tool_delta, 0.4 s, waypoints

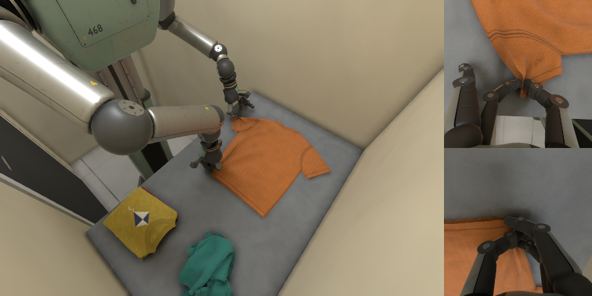R -53 764 436, -1 100 0, -76 0 65, 0, tips 0 2 139, 23 -13 139, 0 15 149, -23 0 141. L 70 762 729, 27 93 -25, -66 -1 -75, 0, tips 0 18 144, 23 -84 143, 0 1 145, -23 -89 140. Base. Camera 785, -1 82 57, 100 2 0

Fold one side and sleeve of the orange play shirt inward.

R502498492500500500500t500518488i500500500m500473488r500499499 L522499481501508500500t500495498i500494496m500505497r500499499 B500500500
